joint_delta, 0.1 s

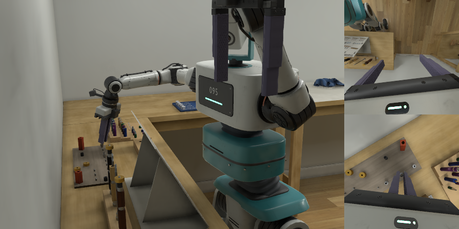R joints 111 104 -115 104 72 -78 -127, 346 -611 67, 18 -21 -96, -76 -64 0, 14. L joints 150 5 112 45 29 115 128, 383 485 508, 0 0 -100, 0 100 0, 128. Torso joints 386. Base. Camera 770 1033 635, -41 -87 -27, -90 43 -2

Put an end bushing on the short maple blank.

R555491486568500440534486 L500495500513500492497500 T503 B500500500
